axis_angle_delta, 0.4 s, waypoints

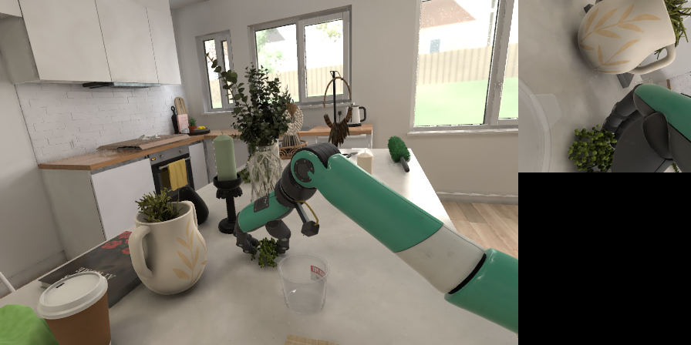R 536 -190 26, 8 -46 -88, 99 16 0, 46, tips 22 24 153, 29 90 155, 6 89 155. Camera 303 341 357, 39 -89 -25, -92 -38 -8

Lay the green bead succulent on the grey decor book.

rotation: -0.63 -0.67 -0.41 0.3; gripper: 3.4; thumb: -0.1 0.4 0.0; index: 0.0 -0.6 0.0; middle: 0.0 -0.5 0.0
